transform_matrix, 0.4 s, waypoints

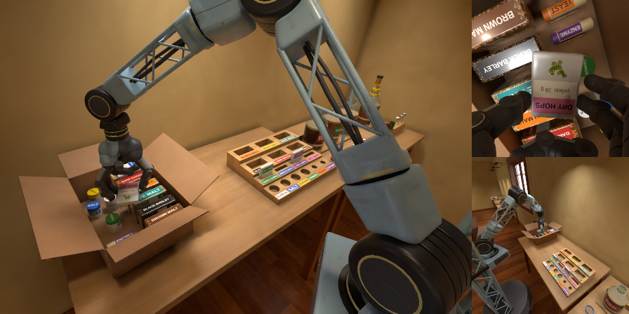R 757 -95 152, -1 -1 -100, 77 64 -1, 57, tips 0 -36 176, 30 52 178, 0 44 179, -30 -25 119. Base. Camera 231 338 667, 32 -78 -54, -91 -40 5
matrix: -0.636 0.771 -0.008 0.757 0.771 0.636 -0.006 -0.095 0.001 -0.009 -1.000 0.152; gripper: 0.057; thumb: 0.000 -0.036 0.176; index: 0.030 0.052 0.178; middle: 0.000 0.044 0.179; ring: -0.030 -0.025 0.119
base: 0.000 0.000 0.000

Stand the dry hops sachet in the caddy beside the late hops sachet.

matrix: -0.959 0.283 -0.006 0.759 0.283 0.959 0.004 -0.054 0.007 0.002 -1.000 0.158; gripper: 0.042; thumb: 0.000 -0.030 0.175; index: 0.030 0.053 0.178; middle: 0.000 0.034 0.177
